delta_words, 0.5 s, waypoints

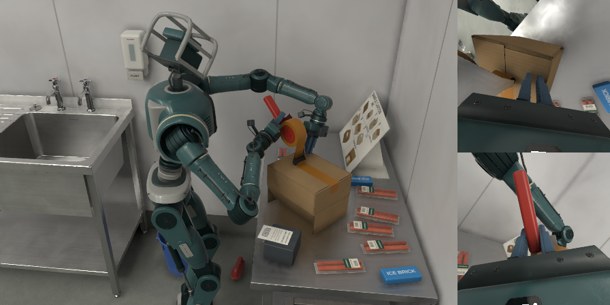R 196 813 1629, 53 -30 79, 35 -77 -53, 22. L 313 956 1591, -28 92 -28, 78 39 49, 11. Base. Camera 1174, -1 52 86, 100 2 0

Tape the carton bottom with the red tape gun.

R left 60 down 53 away 87 tipnear 14 tipright 9 close 22 L down 22 tipaway 1 open 2 B500500500
